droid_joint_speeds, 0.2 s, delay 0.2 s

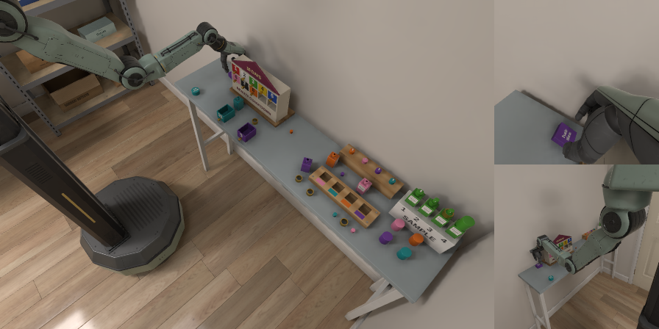R joints 9 33 68 -1 -65 1, 793 -94 65, 0 0 -100, 99 -17 0, 32, tips 20 21 149, 20 91 150, 8 53 89, -13 48 80. Torso joints 689. Base. Camera 31 -1012 1008, 37 41 -83, 72 -69 -2

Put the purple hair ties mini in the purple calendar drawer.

[0.00, -0.01, -0.19, 0.00, 0.19, 0.00, 0.72, 0.000, 0.000, 0.000, 0.000, 0.000, 0.000, 0.000, 0.000, 0.000, 0.000, 0.000, 0.000, 0.000, 0.000, 0.000, 0.00]
